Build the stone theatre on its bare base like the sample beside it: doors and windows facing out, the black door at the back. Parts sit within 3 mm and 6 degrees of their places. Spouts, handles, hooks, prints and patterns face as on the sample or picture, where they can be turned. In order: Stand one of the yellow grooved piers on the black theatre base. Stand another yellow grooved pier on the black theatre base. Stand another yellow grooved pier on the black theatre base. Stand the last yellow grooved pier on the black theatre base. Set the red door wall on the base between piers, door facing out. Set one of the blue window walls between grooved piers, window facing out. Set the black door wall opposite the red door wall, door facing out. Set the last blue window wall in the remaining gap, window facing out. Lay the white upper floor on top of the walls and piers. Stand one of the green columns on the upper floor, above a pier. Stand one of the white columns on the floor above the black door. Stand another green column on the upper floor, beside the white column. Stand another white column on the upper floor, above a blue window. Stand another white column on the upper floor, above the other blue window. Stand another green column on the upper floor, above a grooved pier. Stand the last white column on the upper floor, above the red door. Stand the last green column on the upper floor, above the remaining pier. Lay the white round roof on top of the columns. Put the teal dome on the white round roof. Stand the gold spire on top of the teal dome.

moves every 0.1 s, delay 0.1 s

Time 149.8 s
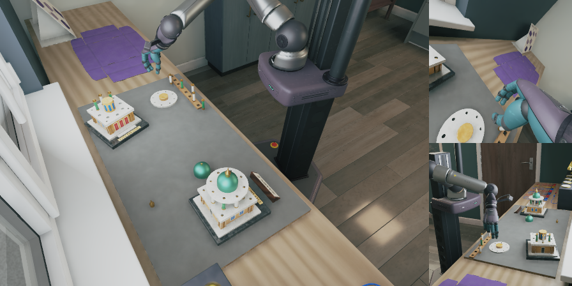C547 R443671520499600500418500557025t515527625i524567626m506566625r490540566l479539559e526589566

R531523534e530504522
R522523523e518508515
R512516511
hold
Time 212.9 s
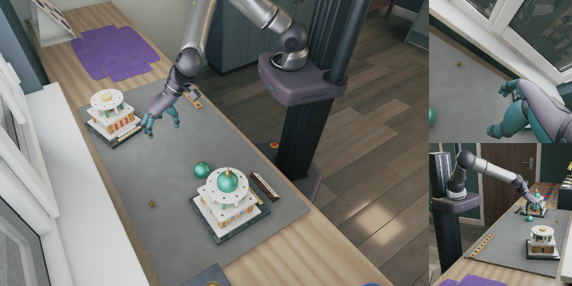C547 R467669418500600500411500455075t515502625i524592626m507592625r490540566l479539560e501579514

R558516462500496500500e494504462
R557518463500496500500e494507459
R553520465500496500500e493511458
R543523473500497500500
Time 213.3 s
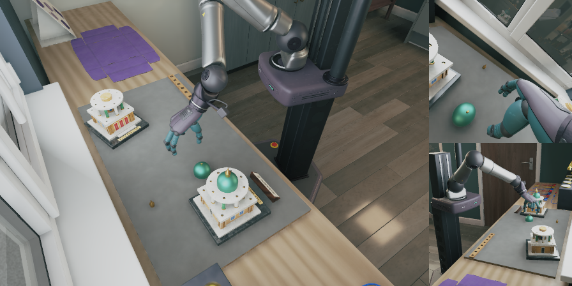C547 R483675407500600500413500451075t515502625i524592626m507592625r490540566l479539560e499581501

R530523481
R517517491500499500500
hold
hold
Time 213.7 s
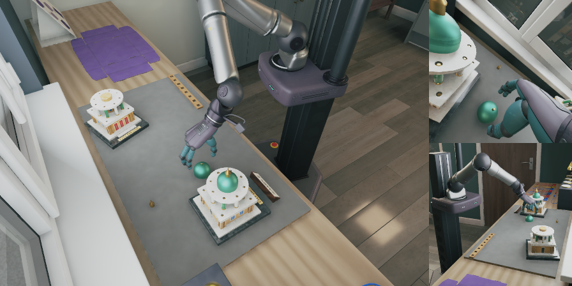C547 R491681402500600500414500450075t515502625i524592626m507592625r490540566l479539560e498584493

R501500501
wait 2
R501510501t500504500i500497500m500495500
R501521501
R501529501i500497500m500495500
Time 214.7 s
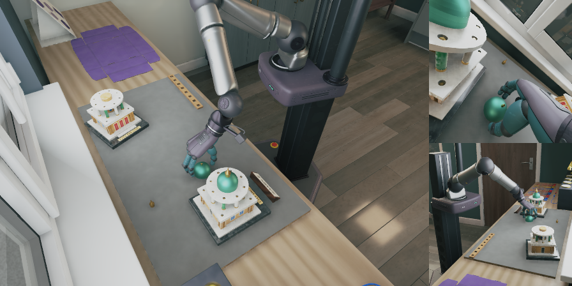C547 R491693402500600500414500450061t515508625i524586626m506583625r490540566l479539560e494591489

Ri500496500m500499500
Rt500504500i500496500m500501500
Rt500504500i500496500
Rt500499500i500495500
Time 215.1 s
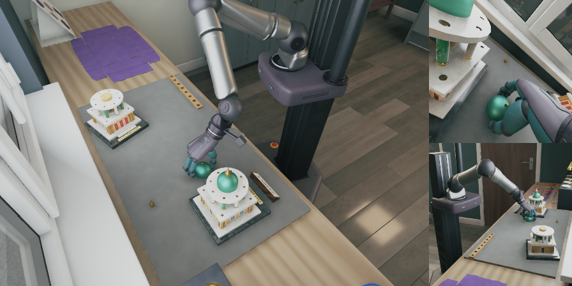C547 R491694402500600500414500450055t515512625i524581626m506581625r490540566l479539560e494593489

Rt500499500i500500499m500499500
Rt501507499i500497499m500496499r500500499l500500499
Rt501516498i499493499m500492498r500500497l500500497
Rt501521497i499490499m500490498l501500497
Rr500500497
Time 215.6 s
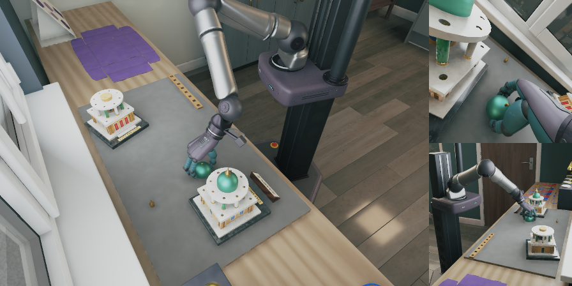C547 R491694402500600500414500450051t515514624i524579625m507580625r490540563l479539557e494593489

Rt501521497i499489499m499490498r500500497l501501498
Rl500500498
Rr500500497l500500498
R500499501m500490498l500500498
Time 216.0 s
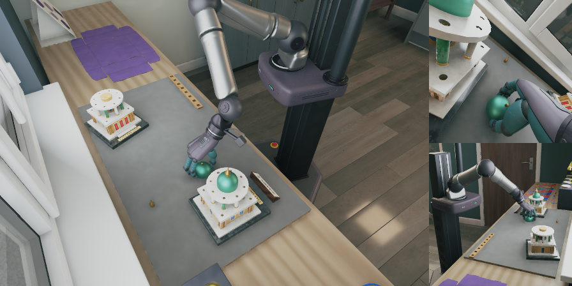C547 R491694402500600500414500450050t515513624i524578625m506579625r491540560l479540555e494593489

Rr500501497l500501498
R500499502
hold
Rr499501498l500501498
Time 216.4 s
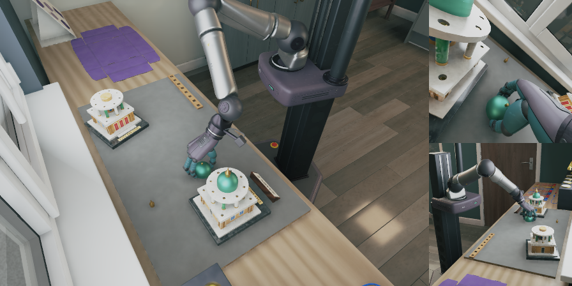C547 R491694402500600500414500450050t515513624i524578625m506579625r491541557l479541553e494593489

R500499501
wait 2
R501490501
R499479502
R491468508
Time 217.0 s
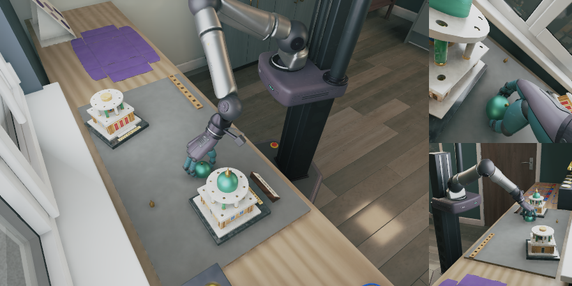C547 R491692402500600500414500450050t515513624i524578625m506579625r490542556l478541551e495591490

R480463515t500521496r500501500
R467464524e508479538
R458468530
R453473533
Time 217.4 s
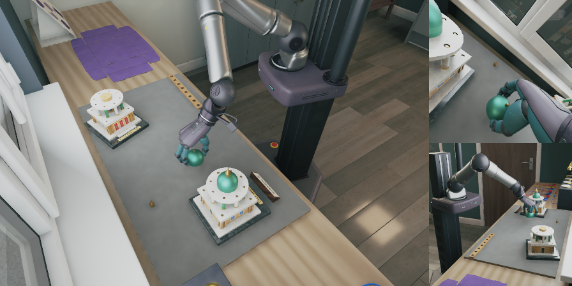C547 R481681408500600500414500450050t514514624i524578625m506579625r490543556l478541551e497583501

R451475535
R450476535
R450477536e507496536
R449478536e505501534
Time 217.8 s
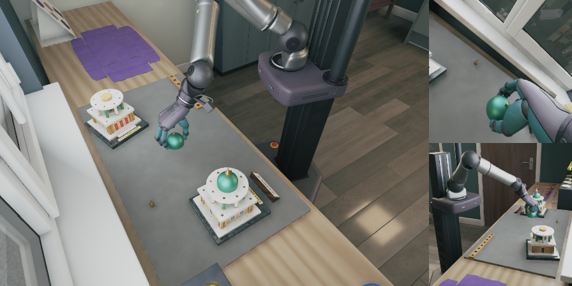C547 R462672421500600500414500450050t514514624i524578625m506579625r490543556l478541551e501579513

R449478536e504504532
R450478535e503505529
R450478536e502508526
R450478535e500511524
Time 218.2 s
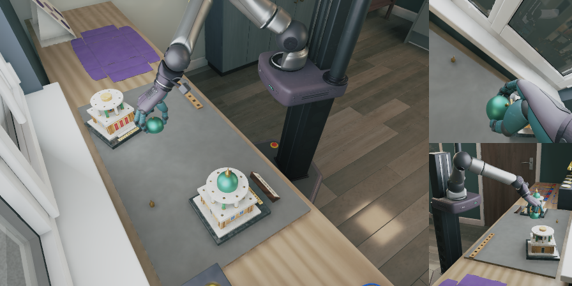C547 R447666431500600500414500450050t514514624i524578625m506579625r490543556l478541551e502581524

R450477536e499514522
R450477535e497516519
R450478535501499501500e496517516
R450478536e494519512
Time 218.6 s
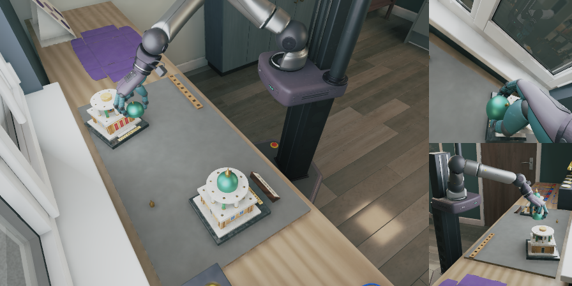C547 R430659443500600500414500450050t514514624i524578625m506579625r490543556l478541551e501586531

R450479535
R450480536
R451483535
R457493531
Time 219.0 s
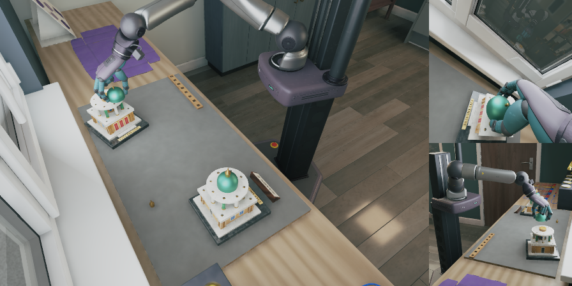C547 R410652456500600501414500449050t514514624i524578625m506579625r490543556l478541551e498592533

R467503524
R480509515
R491510507
R498506502e496508500
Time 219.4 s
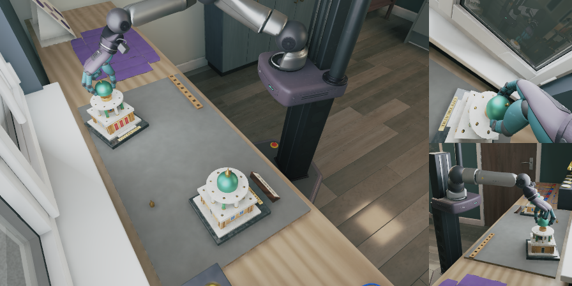C547 R403654461500600501414500449050t514514624i524578625m506579625r490543556l478541551e496597532

hold
hold
R501499500
hold
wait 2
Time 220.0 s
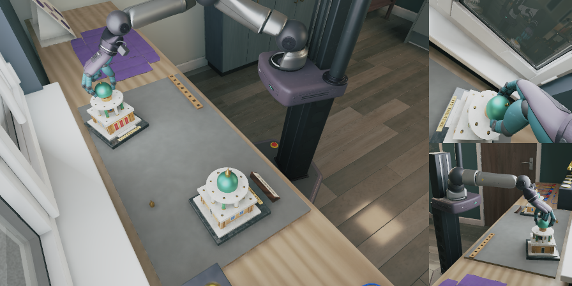C547 R403655461499600501414500449050t514514624i524578625m506579625r490543556l478541551e495599532

hold
R502499500
hold
hold
R501498500
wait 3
R501499500
hold
hold
R501500500
R502502500499500500500
R502504500
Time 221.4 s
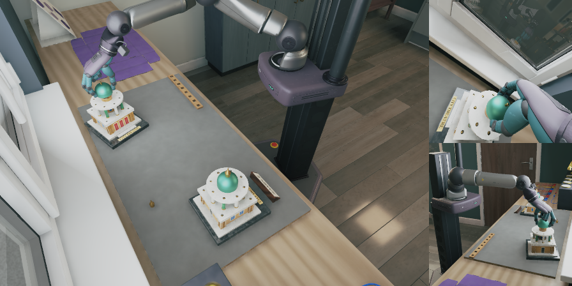C547 R403655461499600501414500449050t514514624i524578625m506579625r490543556l478541551e495599532

R502506500
R502506500499500500500
R502506500
R501506501
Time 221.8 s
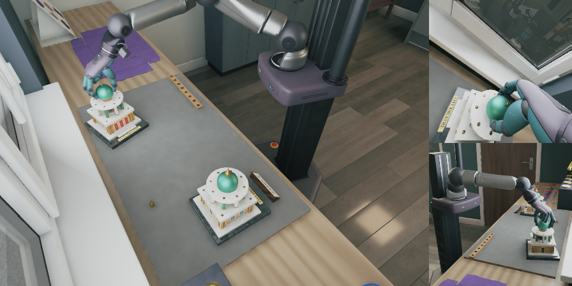C547 R404658461499600500414499449050t514514624i524578625m506579625r490543556l478541551e495600533

R501506501
R501506500
R501506500
R501505500
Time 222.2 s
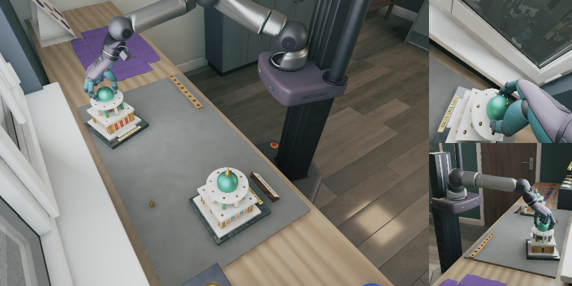C547 R404660461500600499414499449050t514514624i524578625m506579625r490543556l478541551e495601533

R501503500
hold
hold
R501500500t500514498i499493499m501493499
Rt500503500i500498500m500498500
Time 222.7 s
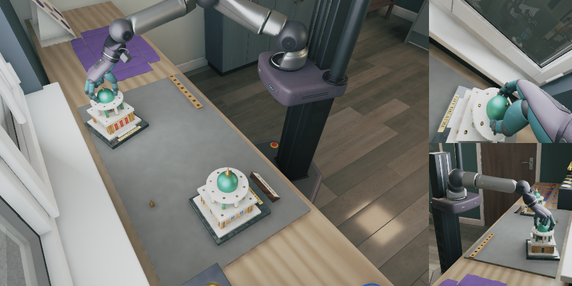C547 R404661461499600499414499449050t514514624i524578625m506579625r490543556l478541551e495601533

R501500500500499501500t500498500i500502500m500501500
R501497501t500497500i500504500m499504500
R501484501t500494500i500507500m500507500r500500501l500500501
R501469501t501491500i500509500m500509500r500500503l500499503e502491498
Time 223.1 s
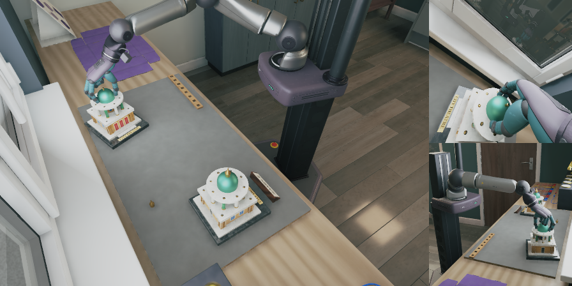C547 R404661461499600500414499448056t514511624i524582625m506582625r490543556l478541551e495600533

R501461500500500500500t501494500r500499503e503489497
R502465500i500503500m500503500r500498507l501498505
R501476500l500500503
Rr500500504l500500503
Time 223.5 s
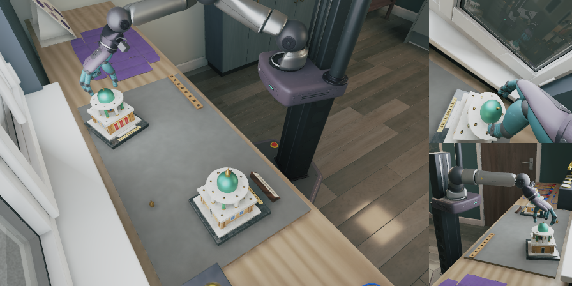C547 R404650461499600500414499448071t515504624i524589625m506590625r490541562l478540556e496597533

Rt500501500r500500502
Rr500500502l500500502
hold
Rl501500501
R504501494t500513500i500488500m500488500l501499501
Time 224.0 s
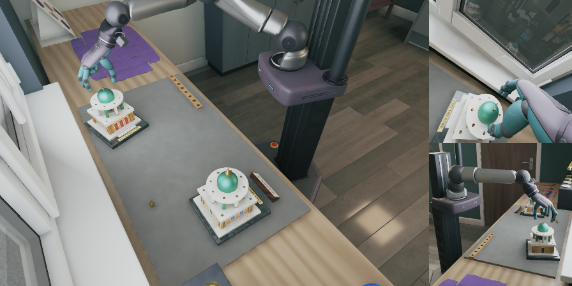C547 R404648461499600500414499448070t515504624i524589625m506590625r490541566l478540559e496596532

R510504483
R518509469t500512500i500489500m500488500
R525513457t500510500i500489500m500489500e497493483
R529515449t500508500i500495500m500495500e496494479
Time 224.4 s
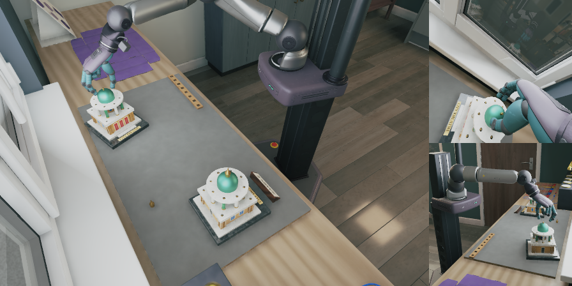C547 R408651452499600500414499448040t515519624i524574626m506574626r490541566l479539559e496594529

R531516445t500502500i500495500m500495500e495494474
R531516443i500499500m500499500e495494470
R532516443t500504499i500496499m500496499e495494467
R532516443t500502500i500499500m501499500e494496464
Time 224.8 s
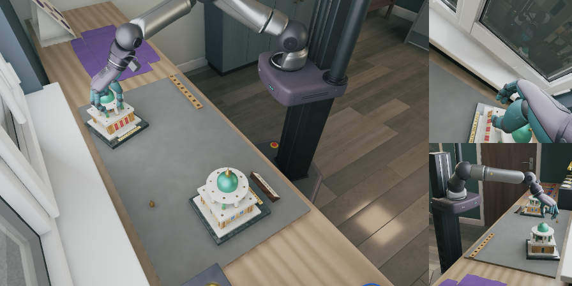C547 R418656433499600500414499448032t515523624i524570625m506570625r490541566l479539559e495592520

R532516444t500506499i499496499m500496499r500500499e495497462
R531517444500501499500t500500501i500501500m500501500r500499500e495501460
R532517444t500499500e496503458
R532517444e497505457
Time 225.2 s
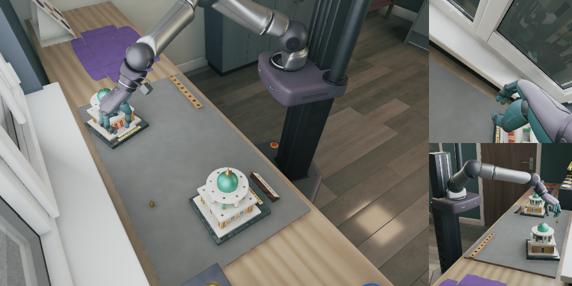C547 R429662414500600500414500449028t515525624i524569625m506569625r490540566l479539559e493592507

R532516444t500499500e498506455
R531516444r500501500e499508454
R531516444e501510453
R531517444e503512452
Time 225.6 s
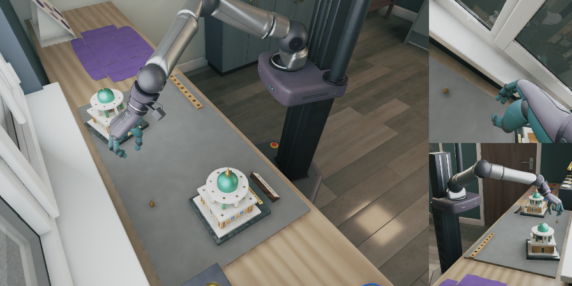C547 R439668395500600500414500449030t515524624i524569625m506570625r490540566l479539559e493594492

R531518445e505514451
R530522447e506518451
R528527451e507522453
R523531460e506524460
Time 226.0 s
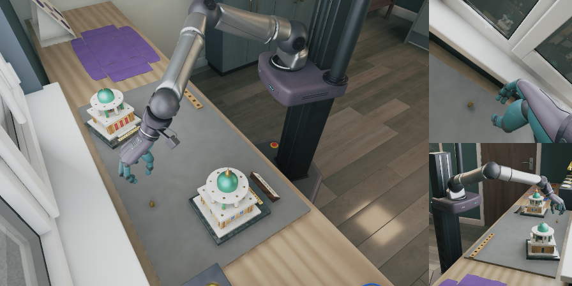C547 R450677375500600500414500449030t515524624i524569625m506570625r490540566l479539559e495599476

R516531474e504522471
R509525486e502517482
R504515495
hold
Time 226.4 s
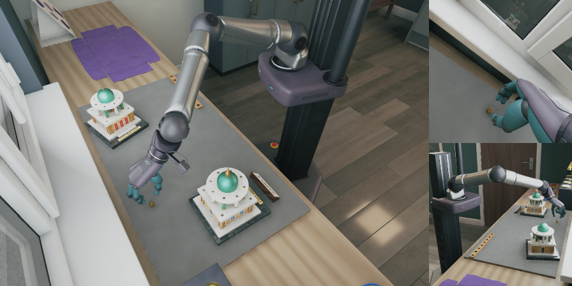C547 R453685369500600500414500449030t515524624i524569625m506570625r490540566l479539559e496605468

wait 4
R501499502
hold
R500498503
hold
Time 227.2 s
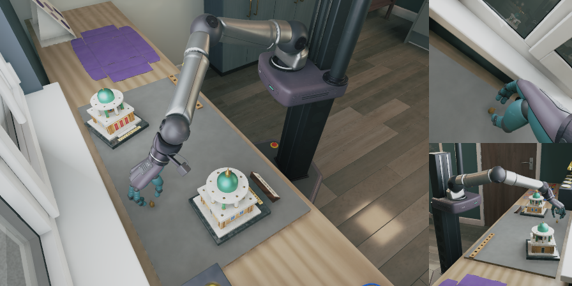C547 R453685369500600500414500449030t515524624i524569625m506570625r490540566l479539559e496605468

hold
R501499501
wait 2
R501510501500501500500t500505500i500496500m500496500
R501521501
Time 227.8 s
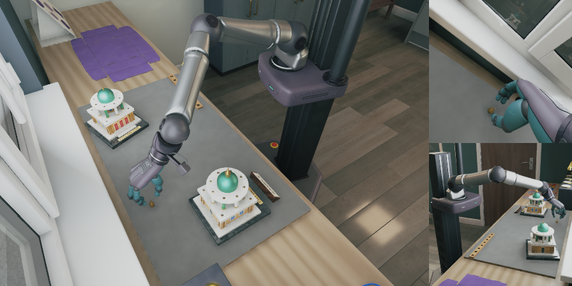C547 R453686370500600500414500449028t515525624i524568625m506569625r490540566l479539559e496605468

R501526501t500505500i500496500m500495500
R501522501t500504500i500496500m500495500
R501513501t500504500i500496500m500496500
Rt500504500i500496500m500495500
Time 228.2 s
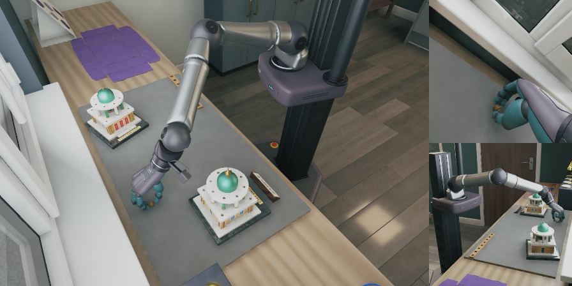C547 R453694369500600500414500450016t515531624i524563625m506562625r490540566l479539559e496609466

Rt500504500i500496500m500495500
Rt500505500i500496500m500495500
Rt500505500i500496500m500495500
Rt500502499i500495500m500497500
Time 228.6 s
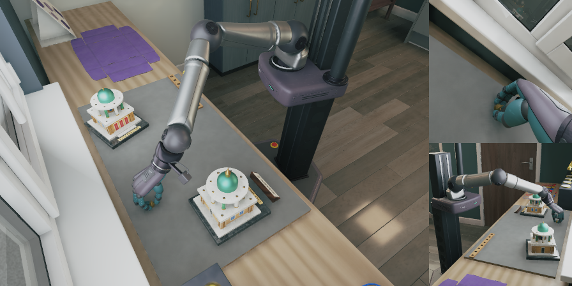C547 R453694369500600500414500450010t515533625i524558625m506557626r490540566l479539559e496609466

Ri500497500m500501500
Rt500508498i499499499m500498499r500500499
Rt500509498r500500497l500500498
hold
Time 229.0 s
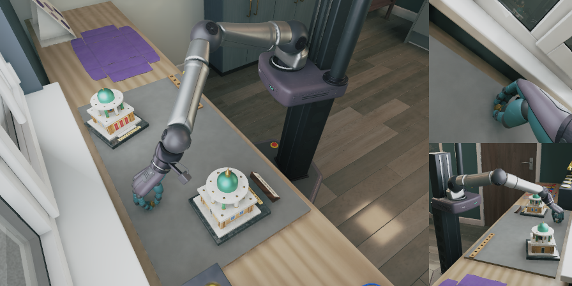C547 R453694369500600500414500450008t515535625i524558625m506557626r490540565l479539559e496609466

Ri500498499m500497498r500500497l501500497
Rr500500497
R500494502
R500485501r500501498l500501498e499497504
